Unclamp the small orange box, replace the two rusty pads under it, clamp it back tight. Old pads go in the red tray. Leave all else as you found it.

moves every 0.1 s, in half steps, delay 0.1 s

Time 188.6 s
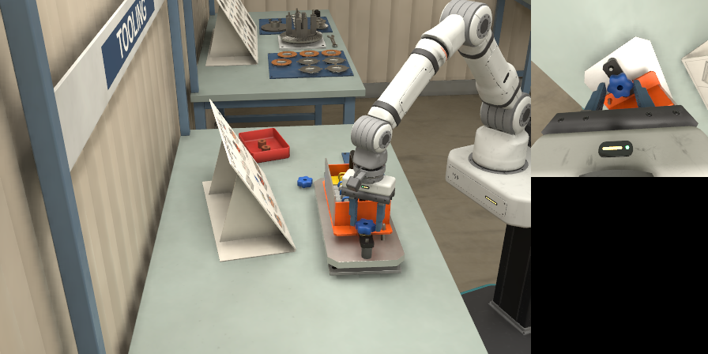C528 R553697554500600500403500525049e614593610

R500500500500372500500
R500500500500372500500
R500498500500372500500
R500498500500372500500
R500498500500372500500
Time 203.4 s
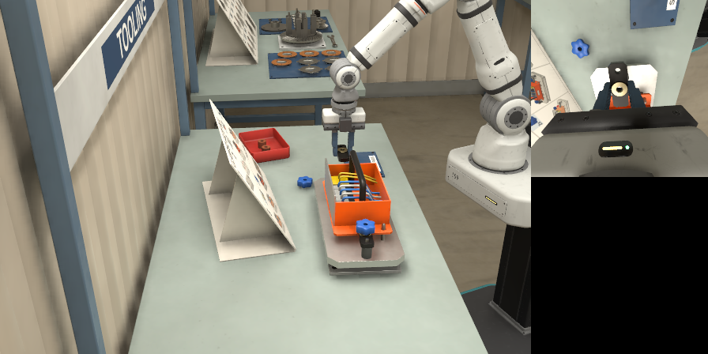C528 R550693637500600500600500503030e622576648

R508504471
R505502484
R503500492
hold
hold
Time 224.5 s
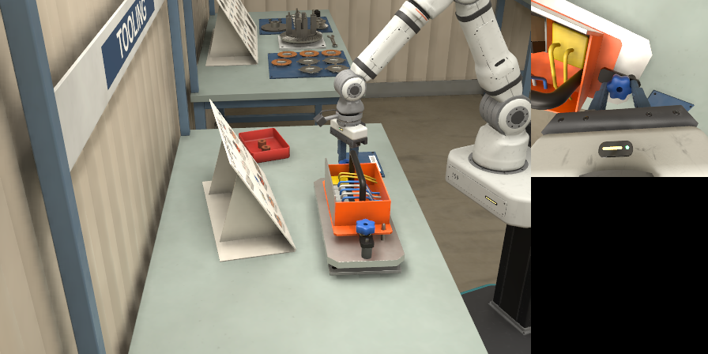C528 R551697632500600500454500589040e620577647

hold
hold
R500500500500498500500
R500500500500460500500
R500500500500414500500
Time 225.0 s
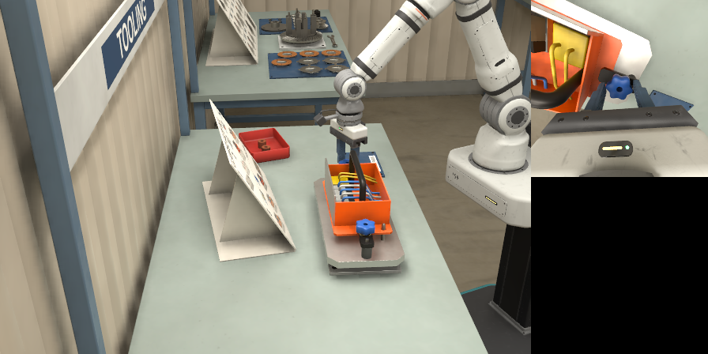C528 R551697632500600500446500584049e620577647

R502500500500382500500
R502500500500374500500
R500500500500372500500
R500500500500372500500
R500500500500372500500
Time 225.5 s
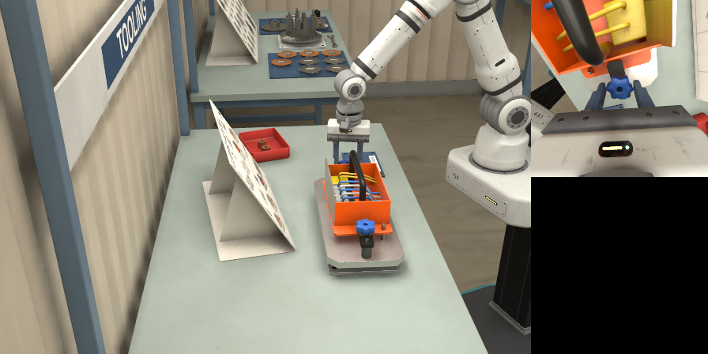C528 R551697632500600500400500494049e620577646

R500500500500372500500
R500500500500372500500
R500500500500372500500
R500500500500372500500
R500498500500372500500
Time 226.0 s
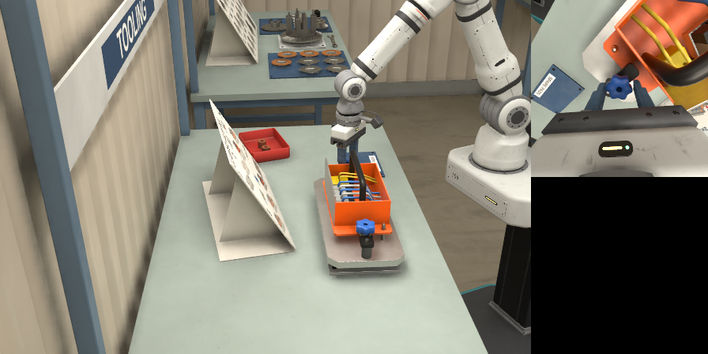C528 R551697632500600500460500408049e620577646

R500500500500372500500
R500500500500372500500
R500500502500372500500
R500498502500372500500
R500498500500372500500
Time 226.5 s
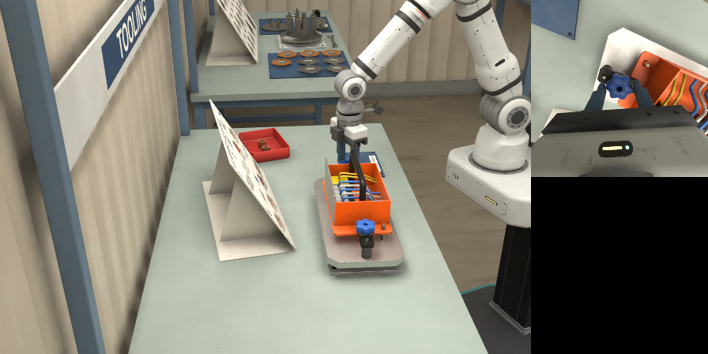C528 R551697632500600500564500424049e621577647

R502500500502372500500
R502500500502372500500
R500500500500372500500
R500500500500372500500
R500500500500372500500
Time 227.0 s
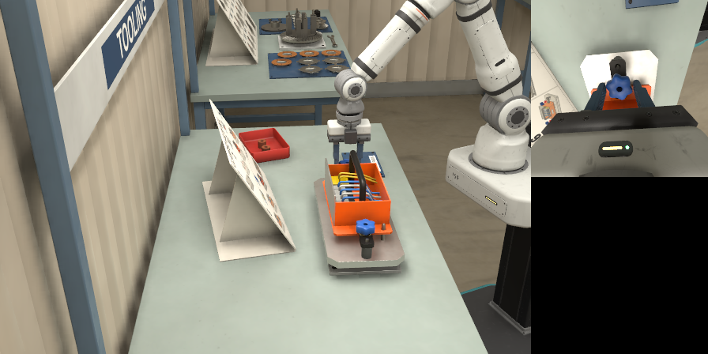C528 R551697632500600500597500523049e621577646

R500500500500372500500
R500498500500372500500
R500500500500372500500
R500500500500374500500
R500500500500410500500
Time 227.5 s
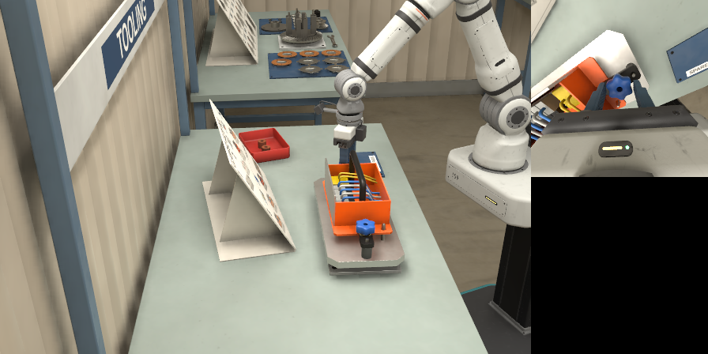C528 R551697632500600500523500597049e620577646

hold
R500500500500492500500
hold
R500500500
R500498500500500500460
R502498500500500500460
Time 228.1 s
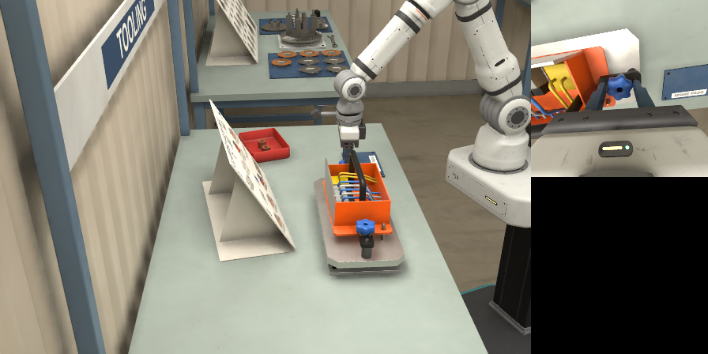C528 R551697632500600500505500600049e620577646

R500500500500500500460
R500500500500500500490
R500500500500518500490
R500500500500564500490
R500500500500606500500
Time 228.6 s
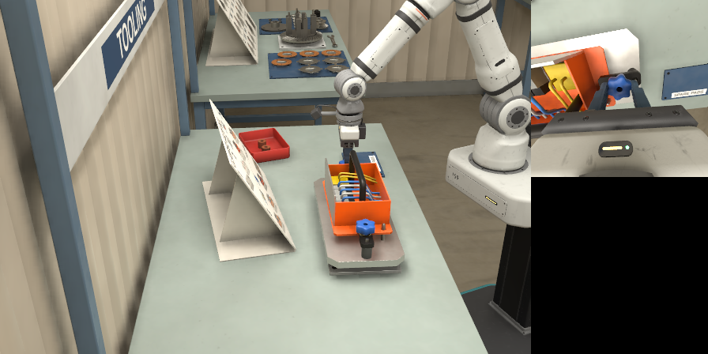C528 R551697632500600500513500599040e620577646

R500500500500626500500
R500500500500628502500
R500500500500628502500
R500500500500628500500
R500500500500628500500
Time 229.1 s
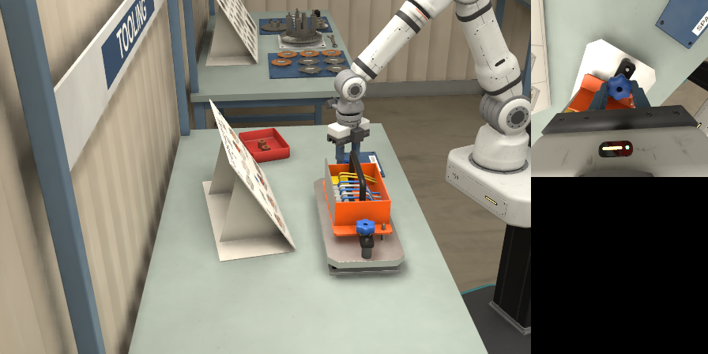C528 R551697632500600500593500536040e620577646

R500500498500628502500
R500500498500628500500
R500500500500628500500
R500500500500628502500
R500500500500628500500
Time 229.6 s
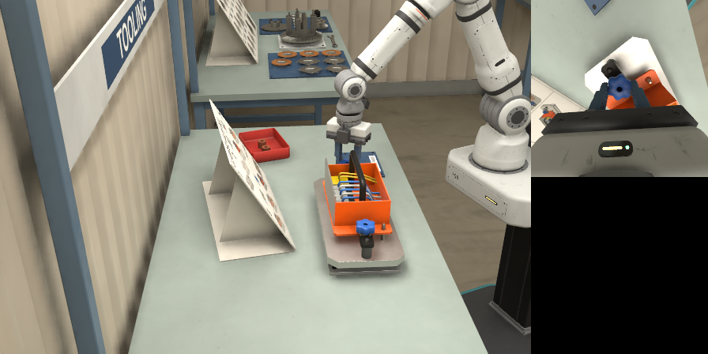C528 R551697632500600500574500433040e621577646

R500500500500628500500
R500500500500628500500
R500500500500628500500
R500500500500630500500
R500500500500630500500
